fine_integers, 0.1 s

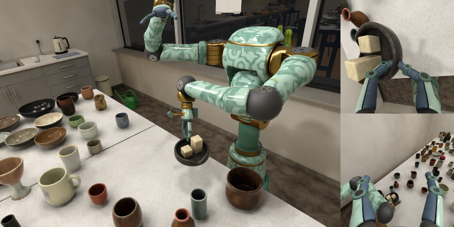R 368 -101 503, 69 68 -24, 69 -72 -5, 83, tips 0 -50 96, 0 49 97. L 378 -4 143, 32 26 -91, -32 -87 -37, 2, tips 0 5 94, 0 -8 97. Camera 769 441 561, -53 -70 -48, -77 64 -9
36772,-10120,50337,-20108,-7621,-15371,8320,0,-4950,9645,0,4898,9687,37849,-358,14338,-27322,5447,-3830,200,0,473,9365,0,-818,9664

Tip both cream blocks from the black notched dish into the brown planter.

36741,-10087,50355,-20109,-7633,-15385,8320,0,-4950,9645,0,4898,9687,35042,2890,14538,-27690,3886,-3268,0,0,-2321,6817,0,2874,4163
